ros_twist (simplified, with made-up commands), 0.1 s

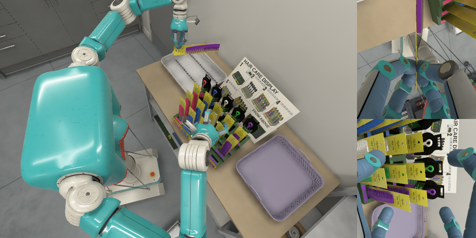R 474 -116 409, 53 61 -59, 85 -41 34, 88, tips 0 -50 123, 50 0 123, 0 51 123, -51 0 123. L 464 346 381, -8 -34 -94, 77 -62 16, 0, tips 0 6 122, 6 0 122, 0 -6 123, -6 0 123. Base. Camera 276 -353 981, 14 44 -89, 97 -23 4

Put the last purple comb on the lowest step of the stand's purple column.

right_twist: {linear: {x: 0.024, y: 0.110, z: 0.151}, angular: {x: -0.56, y: -0.30, z: 1.07}}
right_gripper: {position: 0.088}
right_thumb: {thumb_x: 0.000, thumb_y: 0.000, thumb_z: 0.000}
right_index: {index_x: 0.000, index_y: 0.000, index_z: 0.000}
right_middle: {middle_x: 0.000, middle_y: 0.000, middle_z: 0.000}
right_ring: {ring_x: 0.000, ring_y: 0.000, ring_z: 0.000}
left_twist: {linear: {x: -0.053, y: -0.238, z: 0.139}, angular: {x: -0.45, y: 0.00, z: -0.32}}
left_gripper: {position: 0.000}
left_thumb: {thumb_x: 0.000, thumb_y: 0.000, thumb_z: 0.000}
left_index: {index_x: 0.000, index_y: 0.000, index_z: 0.000}
left_middle: {middle_x: 0.000, middle_y: 0.000, middle_z: 0.000}
left_ring: {ring_x: 0.000, ring_y: 0.000, ring_z: 0.000}
cmd_vel: {linear: {x: 0.000, y: 0.000}, angular: {z: 0.00}}
